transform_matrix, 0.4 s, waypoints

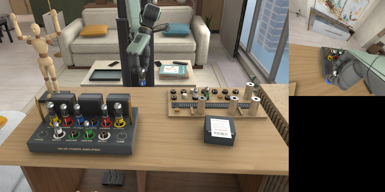R 558 94 243, 2 7 -100, 77 -63 -3, 21, tips 20 36 148, 31 75 150, 7 75 150, -13 51 68. Base. Camera 1511 185 703, -84 -7 -53, -6 100 -4
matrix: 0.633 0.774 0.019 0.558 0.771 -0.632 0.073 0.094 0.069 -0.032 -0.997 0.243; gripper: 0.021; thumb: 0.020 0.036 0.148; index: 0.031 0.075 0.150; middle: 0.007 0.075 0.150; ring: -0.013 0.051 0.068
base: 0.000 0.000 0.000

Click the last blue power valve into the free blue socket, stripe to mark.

matrix: 0.642 0.765 0.055 0.653 0.761 -0.644 0.075 -0.021 0.093 -0.006 -0.996 0.272; gripper: 0.006; thumb: 0.024 0.073 0.132; index: 0.028 0.055 0.142; middle: 0.007 0.057 0.141; ring: -0.013 0.052 0.068
